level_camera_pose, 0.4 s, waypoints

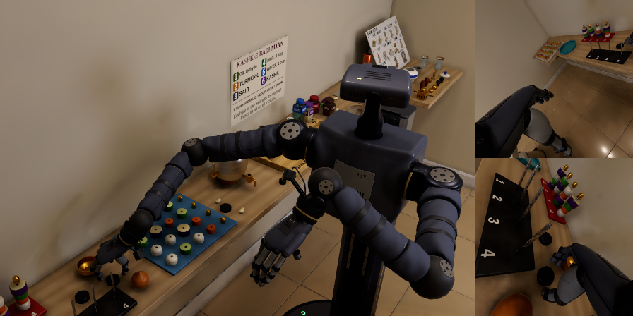R -376 1158 1153, -4 99 12, -97 0 -26, 53, tips 15 13 124, 24 81 125, 6 81 125, -10 40 66, -21 39 60. L 99 825 854, 0 100 0, 85 0 53, 96, tips 15 12 123, 21 -106 124, 4 -106 125, -13 -107 122, -28 -104 102. Base. Camera 1192, 1 53 85, 100 -1 0
R406790538496599512403500474053t500500500i500500500m500500500r500500500l500500500 L525706464500600500585500553096t500500500i500500500m500500500r500500500l500500500 B500500500

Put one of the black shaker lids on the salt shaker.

R406794538496599511403499474053
